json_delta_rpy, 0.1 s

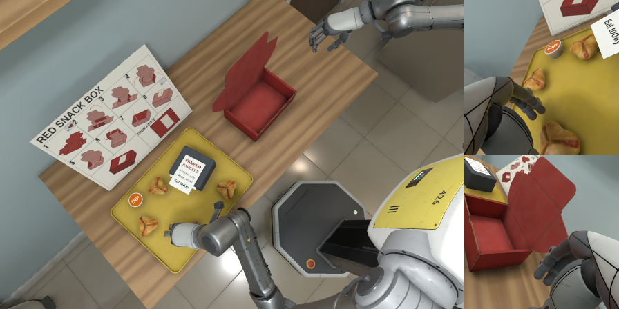R 565 -284 172, 10 10 -99, 70 70 14, 38, tips 14 24 134, 25 77 135, 6 78 135, -12 79 131. L 455 466 38, -5 5 -100, -73 -68 0, 80, tips 11 -3 134, 25 -99 136, 7 -100 136, -11 -43 71. Base. Camera 375 346 939, 18 -18 -97, -71 -71 0

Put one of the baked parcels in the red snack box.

{"left": {"position": {"x": -0.1, "y": -0.1, "z": -5.1}, "grip": 0.76, "index": {"index_x": -0.2, "index_y": 0.9, "index_z": 0.3}, "middle": {"middle_x": 0.0, "middle_y": 1.2, "middle_z": 0.0}}}
